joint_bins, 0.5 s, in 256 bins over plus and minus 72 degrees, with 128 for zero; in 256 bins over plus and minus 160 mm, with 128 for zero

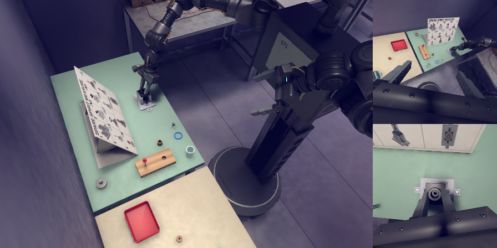R joints 83 61 -121 89 -31 -8 -78, 548 -472 89, 36 9 -93, 25 -97 0, 29. L joints 126 39 -65 142 -75 15 -4, 390 105 577, 46 -50 -73, -61 -78 16, 110. Torso joints 911. Base. Camera 846 451 1162, -31 -48 -82, -88 46 6

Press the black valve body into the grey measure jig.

127 127 128 127 129 128 127 1 128 128 128 128 128 128 128 255 128 128 128 128
